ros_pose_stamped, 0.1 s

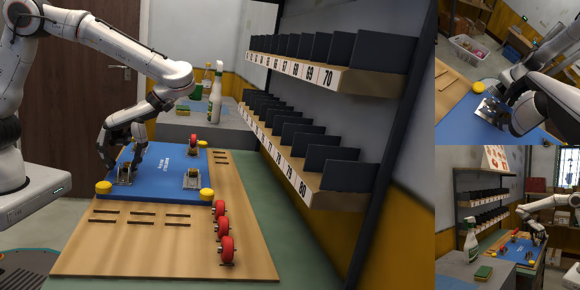R 456 51 65, -4 -1 -100, -94 -33 4, 41, tips 21 32 177, 34 94 178, 9 95 178, -14 58 92, -31 56 84. Base. Camera 888 -692 423, -20 93 -31, 96 24 12
pose: {position: {x: 0.4565, y: 0.0511, z: 0.0648}, orientation: {x: 0.815, y: -0.579, z: -0.013, w: 0.014}}
gripper: {position: 0.0407}
thumb: {thumb_x: 0.0205, thumb_y: 0.0324, thumb_z: 0.1775}
index: {index_x: 0.0341, index_y: 0.0942, index_z: 0.1784}
middle: {middle_x: 0.0088, middle_y: 0.0947, middle_z: 0.1778}
ring: {ring_x: -0.0143, ring_y: 0.0577, ring_z: 0.0925}
little: {little_x: -0.0307, little_y: 0.0560, little_z: 0.0837}
base: {forward: 0.0000, left: 0.0000, turn_left: 0.000}

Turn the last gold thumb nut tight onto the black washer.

pose: {position: {x: 0.4258, y: 0.0409, z: 0.0642}, orientation: {x: 0.814, y: -0.580, z: -0.014, w: 0.016}}
gripper: {position: 0.0344}
thumb: {thumb_x: 0.0215, thumb_y: 0.0394, thumb_z: 0.1765}
index: {index_x: 0.0341, index_y: 0.0944, index_z: 0.1784}
middle: {middle_x: 0.0087, middle_y: 0.0940, middle_z: 0.1778}
ring: {ring_x: -0.0143, ring_y: 0.0567, ring_z: 0.0935}
little: {little_x: -0.0296, little_y: 0.0560, little_z: 0.0843}
base: {forward: -0.0002, left: 0.0000, turn_left: 0.000}
